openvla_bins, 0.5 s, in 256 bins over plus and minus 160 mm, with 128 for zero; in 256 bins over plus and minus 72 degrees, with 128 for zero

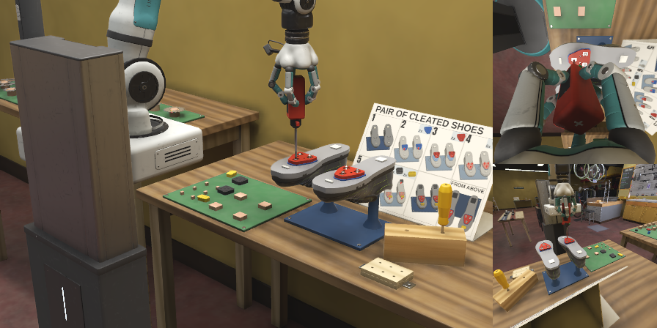R 127 -161 1746, 1 93 36, 99 5 -16, 38, tips 0 -27 143, 27 -13 144, 22 19 144, 1 25 141, -23 1 141. Base. Camera 809, -2 -94 -35

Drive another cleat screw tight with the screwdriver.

129 111 123 128 110 121 37 128 128 128 128 128 128 128 128 128 128 128 128 128 128 127 128 128 128
